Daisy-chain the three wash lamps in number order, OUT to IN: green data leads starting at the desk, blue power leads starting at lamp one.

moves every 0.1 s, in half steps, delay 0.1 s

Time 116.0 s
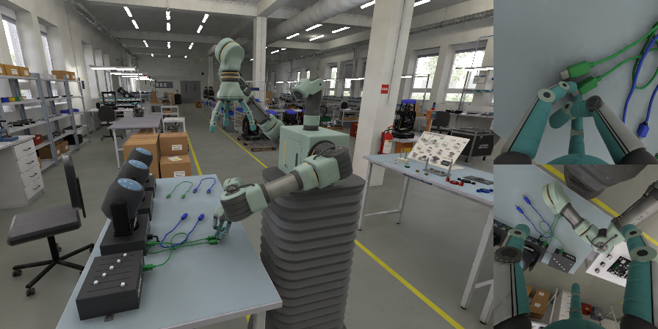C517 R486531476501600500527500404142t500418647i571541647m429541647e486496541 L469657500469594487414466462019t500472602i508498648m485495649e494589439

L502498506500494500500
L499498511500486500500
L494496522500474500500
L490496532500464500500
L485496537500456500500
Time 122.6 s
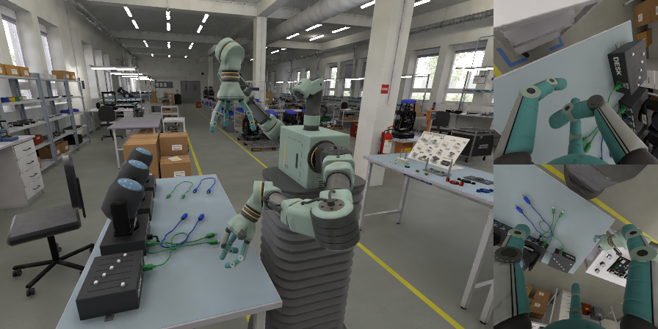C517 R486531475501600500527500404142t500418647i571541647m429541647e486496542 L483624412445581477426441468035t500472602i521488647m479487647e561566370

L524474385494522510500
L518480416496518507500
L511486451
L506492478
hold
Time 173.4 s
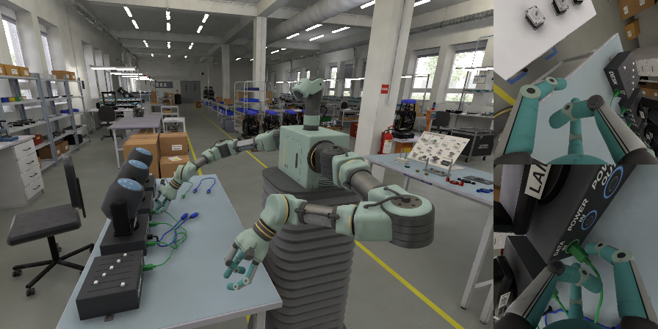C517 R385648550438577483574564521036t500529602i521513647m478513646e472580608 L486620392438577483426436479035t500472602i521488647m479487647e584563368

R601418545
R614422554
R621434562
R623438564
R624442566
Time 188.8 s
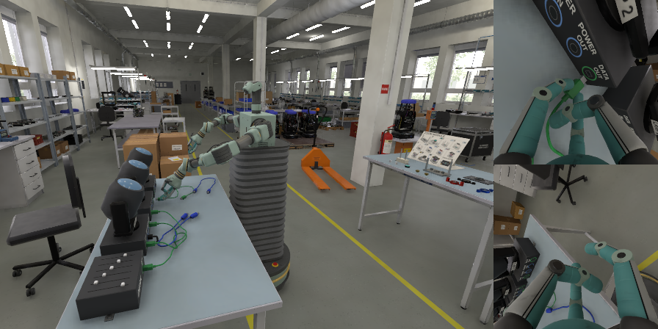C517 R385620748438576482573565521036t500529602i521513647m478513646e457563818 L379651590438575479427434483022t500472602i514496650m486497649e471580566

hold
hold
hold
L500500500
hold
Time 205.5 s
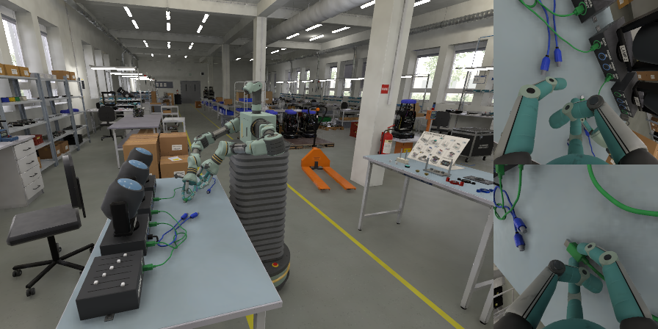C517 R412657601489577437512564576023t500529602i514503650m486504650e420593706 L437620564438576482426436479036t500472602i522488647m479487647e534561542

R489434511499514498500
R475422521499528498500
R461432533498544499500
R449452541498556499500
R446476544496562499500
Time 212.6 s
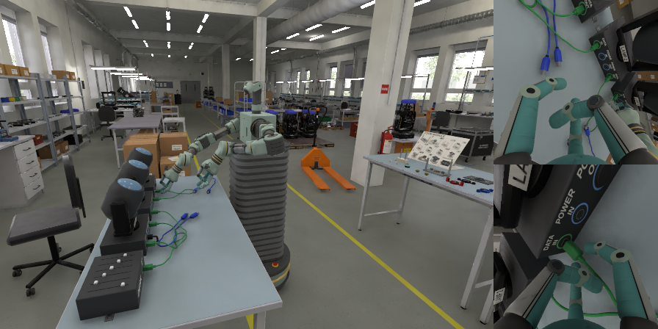C517 R368652620438576482573565521036t500529602i522512647m479512647e424593698 L437620563438576482427436479036t500472602i522488647m479487647e534561542

hold
hold
hold
Ri485492498m515491498
Ri483491496m516491496
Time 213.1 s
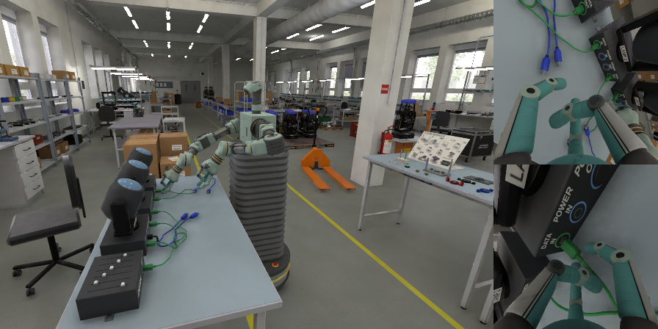C517 R368652621438576482573564521035t500529602i521512647m479512647e424593698 L437620564438576482426436479036t500472602i522488647m479487647e534561542

Ri483491495m517490495
Ri483491492m518490492
Ri480490489m519490491
R497496503m519491490
hold
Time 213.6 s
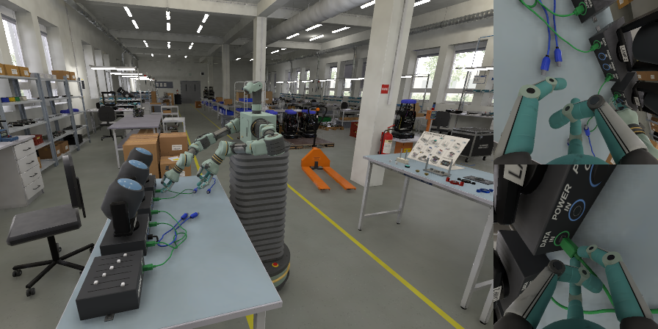C517 R369653620439577482574564521018t500528602i510504646m490504647e424593698 L437620564438576482427435479036t500472602i522488647m479487647e534561542

hold
Rm518494490
hold
hold
hold
hold
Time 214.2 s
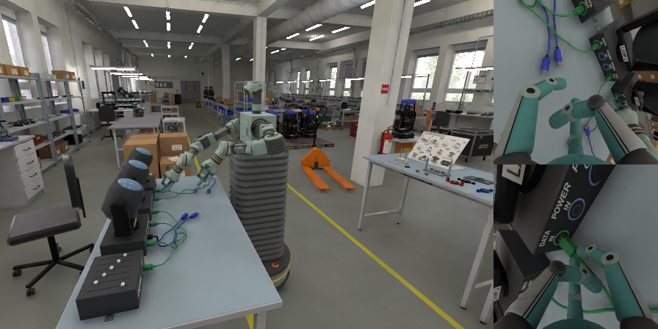C517 R369653620439577482574564521018t500529602i510504646m490503646e424593698 L437620564438576482427436479036t500472602i522488647m479487647e534561542

R489494507
R486492508
R482490509
R477488508
R475488507
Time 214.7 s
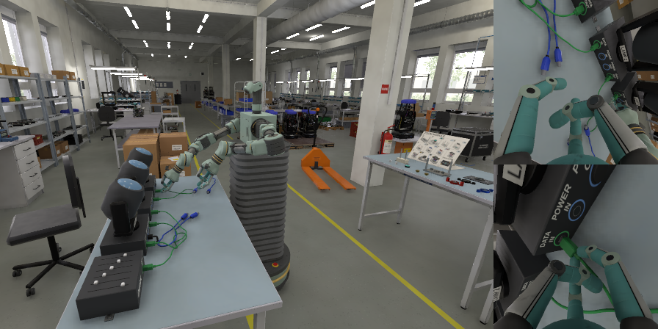C517 R369652621439577482574563522019t500528602i510506647m490506647e424593698 L437620564438576482427435479036t500472602i522488647m479487647e534561542

R473488507
R472488505
R471490506
R469490507
R467490507
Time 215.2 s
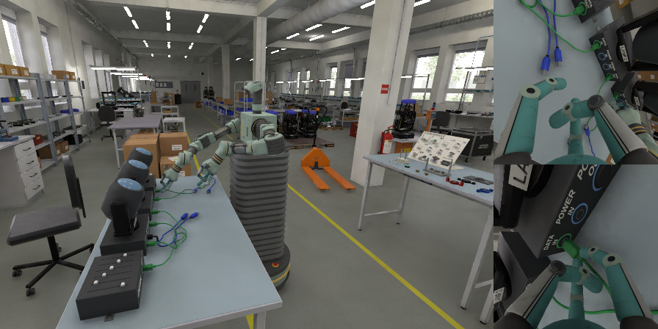C517 R367651621440578482575563522022t500529602i510509647m489510648e424592697 L437620564438576482427435479036t500472602i522488647m479487647e534561542

R473490507
hold
hold
hold
hold
hold
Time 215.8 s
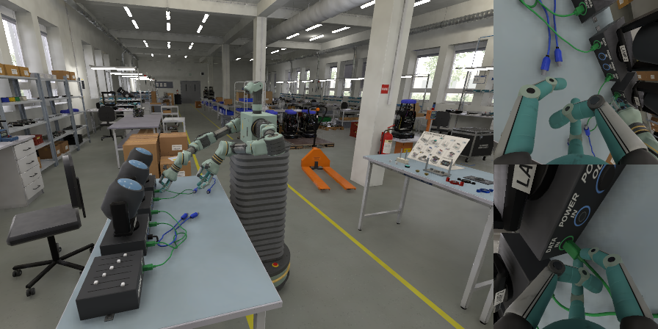C517 R366651620440578481575563522023t500529602i509511647m488511648e424591697 L437620564438576482427436479036t500472602i522488647m479487647e534561542

Ri512507500m490506500
Ri511506498m487507499
Ri512505498m488505498
Ri511504499m485501499
Ri502501502m490495501
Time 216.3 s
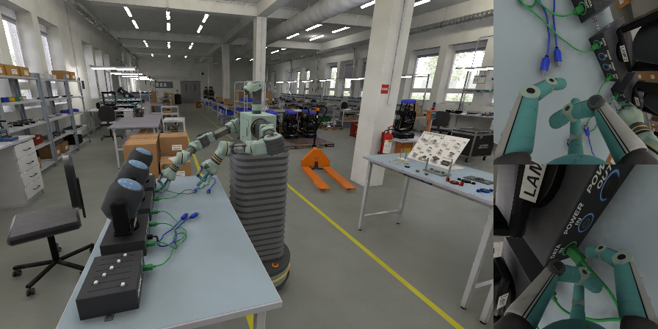C517 R363651621439577482574564521041t500529602i520517645m475519647e423591697 L436620564438577482426436479036t500472602i522488647m479487647e534561542

Ri498499502m499492503
Ri497497501m506494501
Ri499496500m509497499
Ri501496500m507499498
R501498504
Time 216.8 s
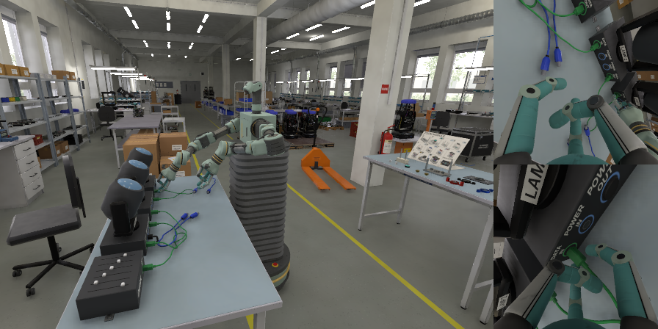C517 R363650621438576482573564521037t500529602i520514647m476513648e423591697 L437620563438576482427436479036t500472602i522488647m479487647e534561542

Rm506499497
Rm507499497
Rm509499496
R502496506m510499496
R509486510m510499496
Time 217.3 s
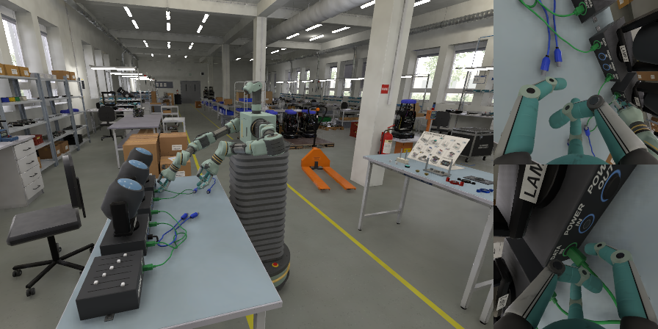C517 R363651621438576482574564521035t500529602i521513647m479513646e423591697 L437620563438577482426436479036t500472602i522488647m479487647e534561542

R525468514m510499497
R545440521m509499498
R568412527m508499499
R578402526m500499502
R573408524i501500500m494500502
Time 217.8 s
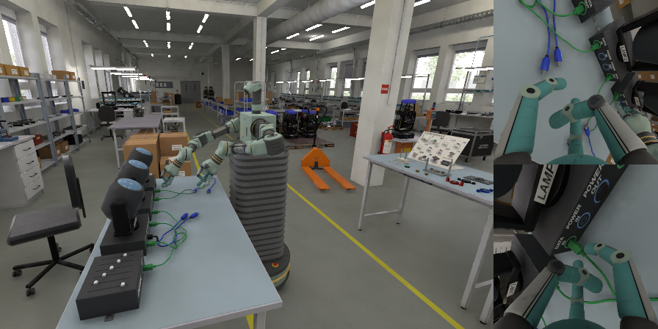C517 R373638625438576482573565521031t500528602i521513647m486512646e419588705 L436620564438576482427436479036t500472602i522488647m479487647e534561542

R554432516m492500502
R532458510
hold
hold
hold
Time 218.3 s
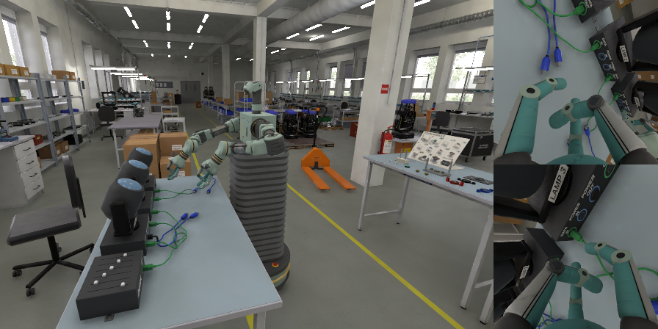C517 R378631626438576482573564521035t500529602i521513647m479512647e417586707 L437620563438577482426436479036t500472602i522488647m479487647e534561542

hold
hold
B500503500
B500508500
B500514500
B500519500
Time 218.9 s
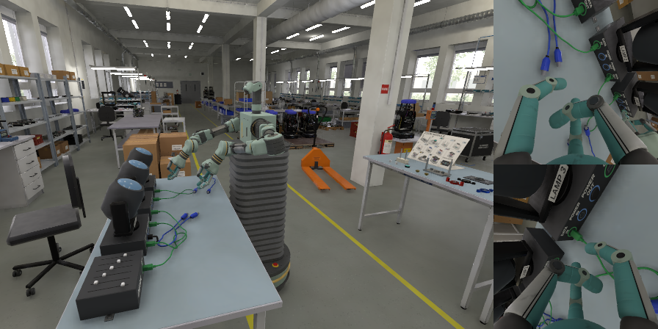C517 R379631625438576482574564521036t500529602i521513647m479512647e418586704 L437620562438576482426436479036t500472602i522488647m479487647e535561539

B500525500
B499530500
B499535500
B500539500
B500544500
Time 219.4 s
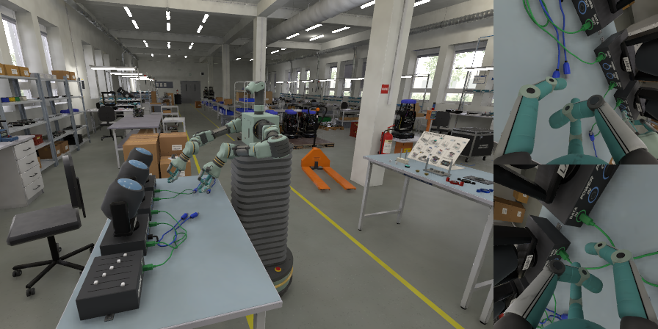C517 R383631610438576482573564521036t500529602i521513647m479512647e422586688 L441620547438576482426436479036t500472602i522488647m479487647e540561523

B499548500
B499552500
B500555500
B500558500
B499560500
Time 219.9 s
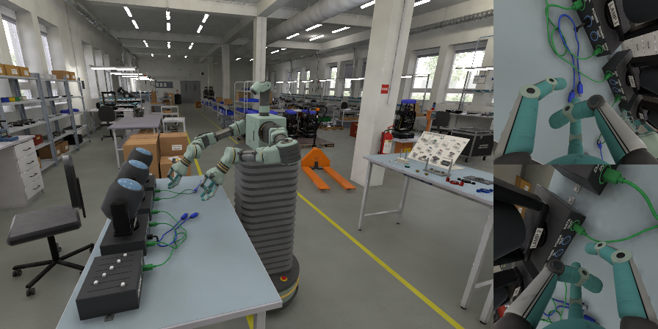C517 R391631584438576482573564521035t500528602i521513647m479512647e430586662 L449620522438576482427436479036t500472602i522488647m479487647e548561497

B499562500
B499563500
B500564500
B500565500
B499565500
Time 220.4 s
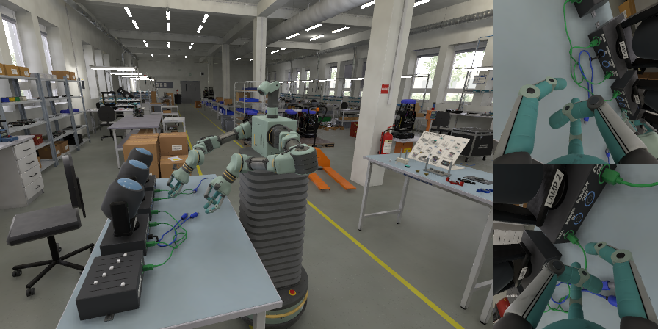C517 R400631553438576482573564521036t500529602i521513647m479512647e440586631 L458620491438576482427436479036t500472602i522488647m479487647e557561466

B499564500
B499562500
B499560501
B499558500
B500556500
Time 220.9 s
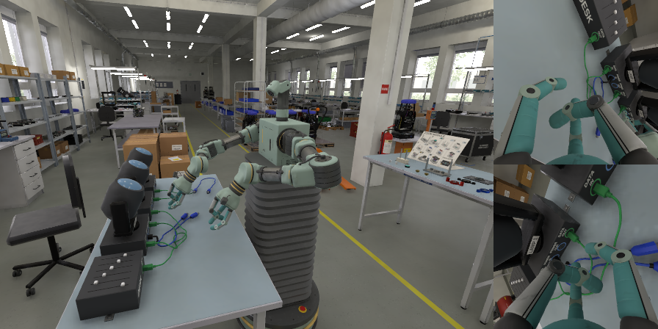C517 R411631519438576482573564521036t500529602i521513647m479512647e449586600 L469620456438576482427436479036t500472602i522488647m479487647e566561435

B500553500
B499549500
B499544500
B500540500
B500536500
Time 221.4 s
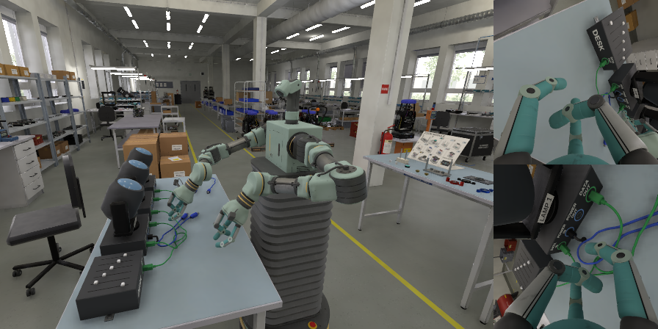C517 R417631497438576482573564521035t500528602i521513647m479512647e456586577 L475620434438577483427436479036t500472602i522488647m479487647e573561411

B500531500
B500526500
B500520500
B500515500
B500509500
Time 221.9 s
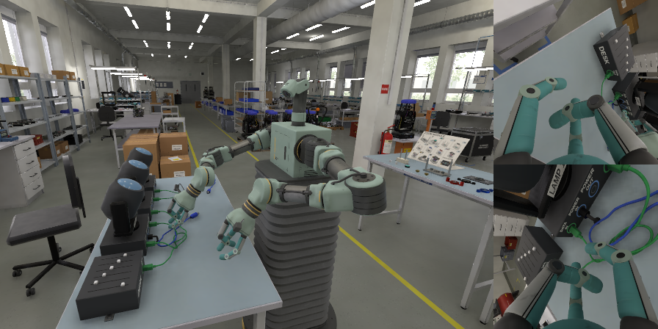C517 R421631483438577482573564521035t500529602i521513647m479512647e460586564 L479620421438577483426436479036t500472602i522488647m479487647e577561399

hold
hold
hold
hold
hold
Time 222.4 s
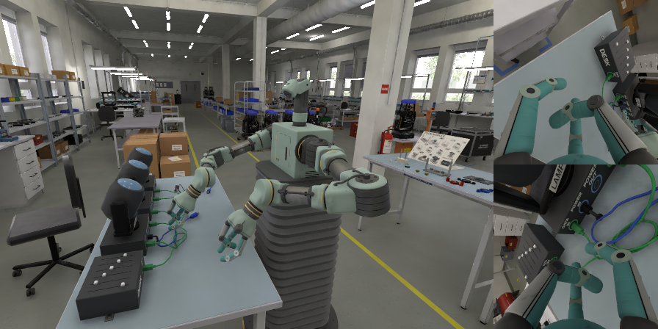C517 R421631483438577482574564521036t500529602i521513647m479512647e460586563 L479620420438576482426436479036t500472602i522488647m479487647e577561398

hold
hold
hold
hold
hold
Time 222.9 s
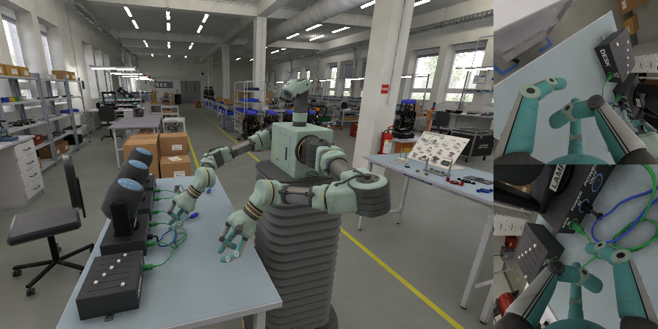C517 R421631482438576482573564521036t500529602i521513647m479512647e460586563 L480620420438577482427436479036t500472602i522488647m479487647e577561398

hold
hold
hold
R501498512500510500500
R501502525500522500500
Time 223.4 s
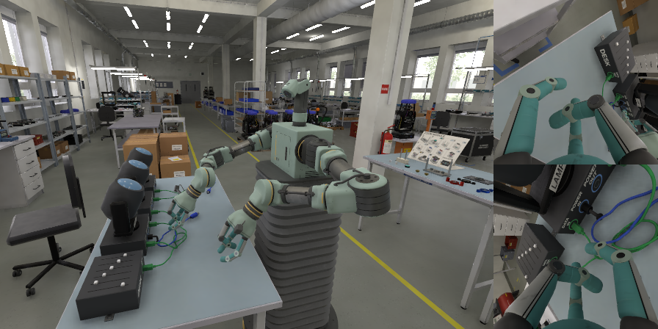C517 R421631482438576483574564521035t500528602i521513647m479512647e460586563 L479620420438576482426436479036t500472602i522488647m479487647e577561398

R501508543500544500500
R501512558500560500500
R500514568500572500500
R499514573500576500500
R498514575500578500500
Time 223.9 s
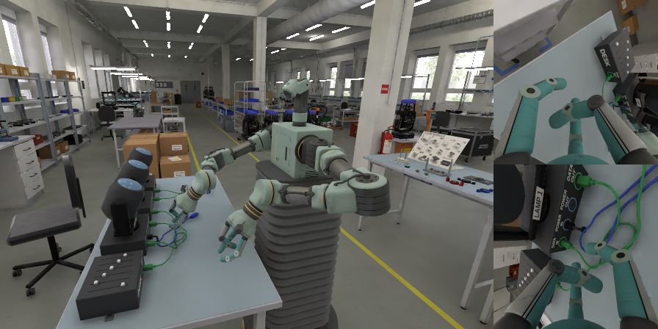C517 R421634495437577511576564487036t500529602i521513647m479512647e462589560 L480620420438576482426436479036t500472602i522488647m479487647e577561398

R498514577500580500500
R498514577500580500500
R498514577501580502500
R498516575501580502500e511490472
R496516578501580502500e503474474
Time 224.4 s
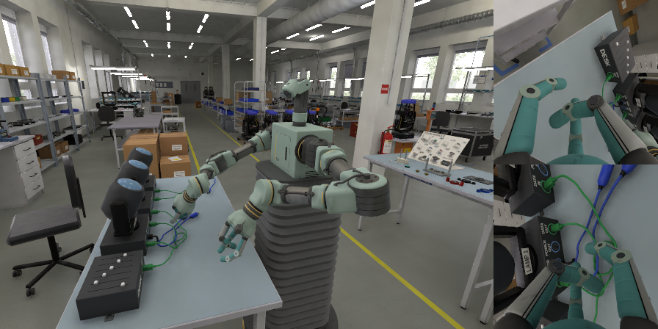C517 R420638509450577540560564453036t500529602i521513647m479512647e465590555 L479620420438576482426436479036t500472602i522488647m479487647e577561398

R496514578500580500500e497458476
R496512578500580500500e500460477
R497512580498580501500e500470477
R495512580498580501500
R496512576498576501500
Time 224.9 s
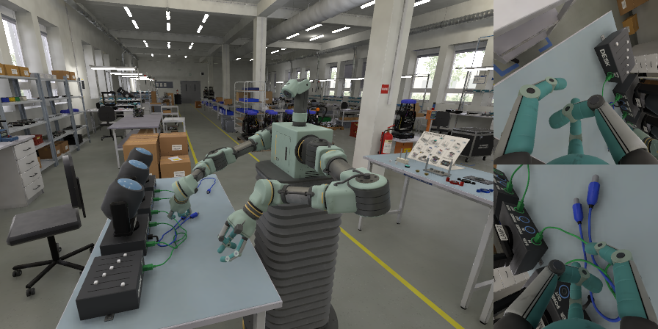C517 R420641525478576561526564428036t500529602i521513647m479512647e464584552 L479620420438576482427436479036t500472602i522488647m479487647e577561398

R499512571500568500500
R501508556500554500500
R503504543500538500500
R503500526
hold
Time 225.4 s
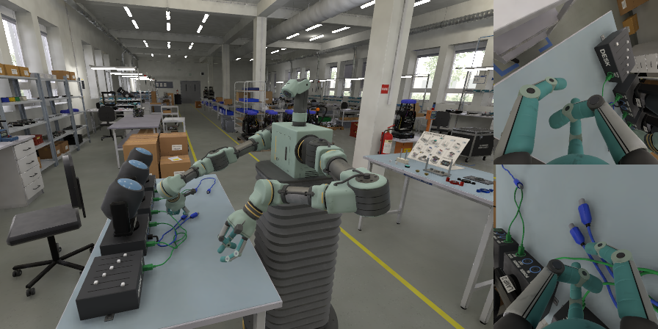C517 R419644535501577564499564423035t500528602i521513647m479512647e467583547 L479620420438577482426436479036t500472602i522488647m479487647e577561398

hold
hold
R506496507500500500500
hold
hold
hold
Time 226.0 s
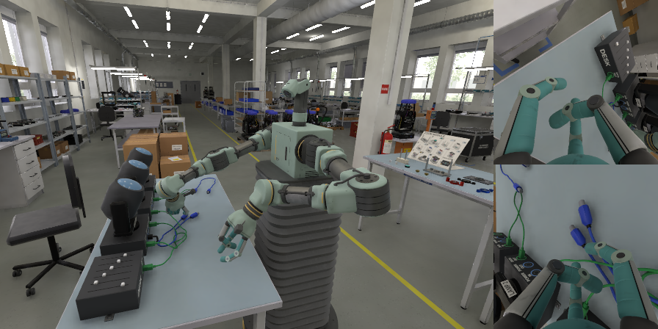C517 R419644536502576564498564424036t500529602i521513647m479512647e467582547 L479620420438576482426436479036t500472602i522488647m479487647e577561398

R509504516
R510514528
R513530546
R512542557
R512546557
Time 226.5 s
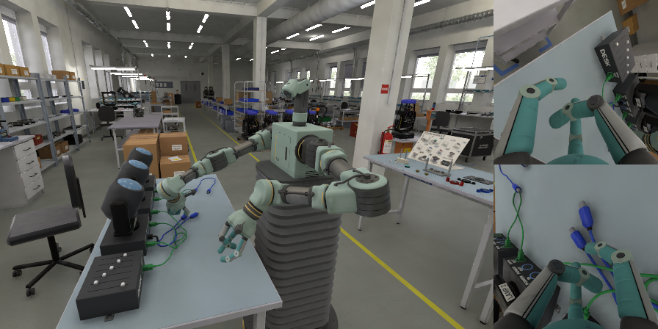C517 R420647539502576564498564424036t500529602i521513647m479512647e463586556 L480620420438576482426436479036t500472602i522488647m479487647e577561398

R509546549
R508534535
R506524523
R504510515
R505504509
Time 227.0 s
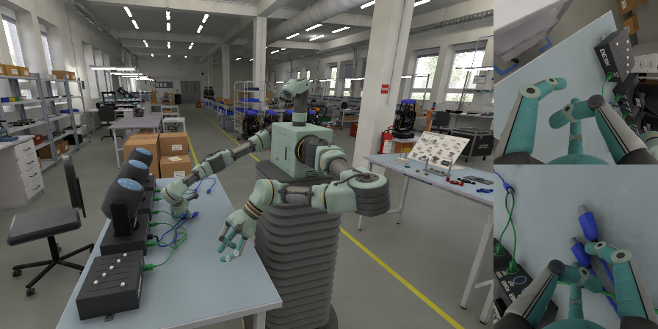C517 R421655547502576564498564424035t500529602i521512647m479512647e462591563 L480620420438576482427436479036t500472602i522488647m479487647e577561398

hold
Ri501501500
Ri502502500
Ri503503501
Ri503504501
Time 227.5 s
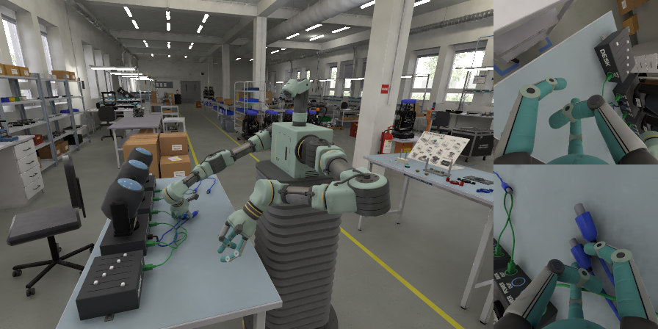C517 R421656547502577564498564423035t500528602i521512646m479512647e462591563 L480620420438576482426436479036t500472602i522488647m479487647e577561398

R504496505i504504502
Ri504505502
Ri504505503
hold
Ri503503502
